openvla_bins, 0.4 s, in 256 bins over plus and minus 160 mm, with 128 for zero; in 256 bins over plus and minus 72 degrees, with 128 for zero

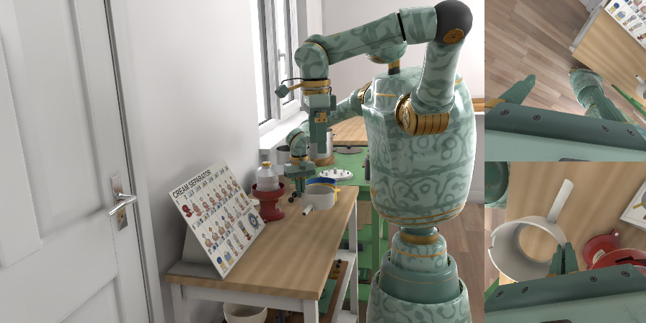R 223 124 1759, 8 97 23, -96 13 -24, 3. L 183 -45 1114, 8 97 24, 0 -24 97, 110. Base. Camera 662, -8 -97 -24

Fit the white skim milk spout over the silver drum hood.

101 59 112 126 100 121 0 128 128 128 128 128 128 255 128 128 128
